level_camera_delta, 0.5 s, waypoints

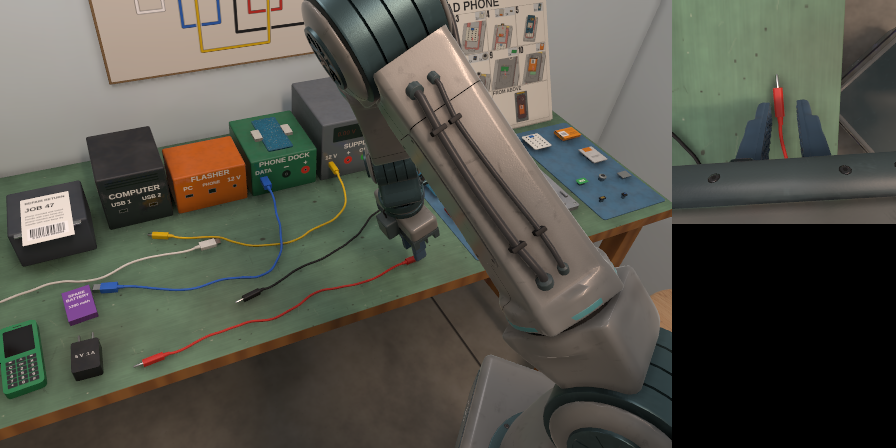R 169 674 670, 29 94 15, 48 -1 -88, 22. Base. Camera 718, 4 68 73, 100 -5 0

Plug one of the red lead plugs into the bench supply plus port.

R498531503 B500500500
